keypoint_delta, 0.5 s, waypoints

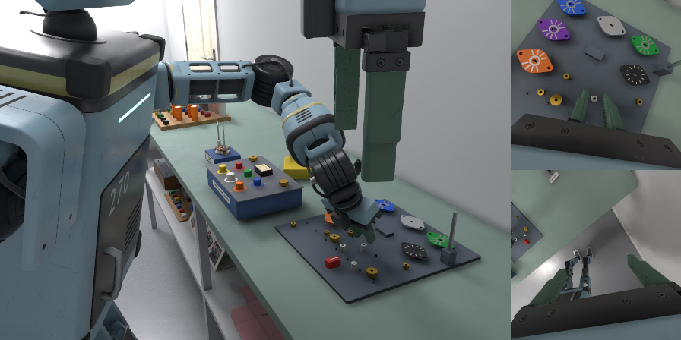R 78 106 326, 0 100 0, -2 0 -100, 110. L 217 495 822, 40 87 31, 62 0 -79, 25. Base. Camera 547, -2 37 93, 100 4 0

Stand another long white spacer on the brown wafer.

R500500500 L501526500 B500500500
